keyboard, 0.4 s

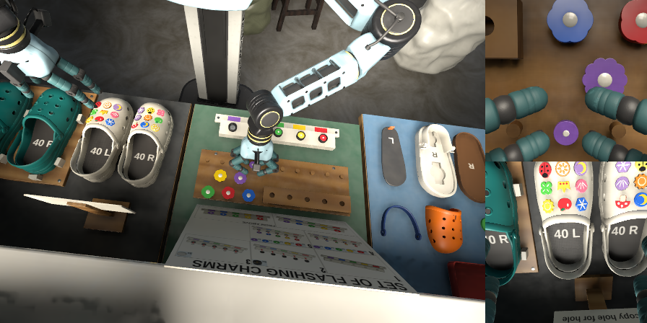R -353 470 328, 0 100 0, 99 0 -16, 112, tips 19 -66 131, 19 66 131, -19 66 131, -19 -66 131. L 72 685 229, -3 94 -34, -99 0 11, 23, tips 19 19 109, 19 -19 109, -19 -19 109, -19 19 109. Base. Camera 710, 6 93 35, 100 -6 0

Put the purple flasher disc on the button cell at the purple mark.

L> f4 x1
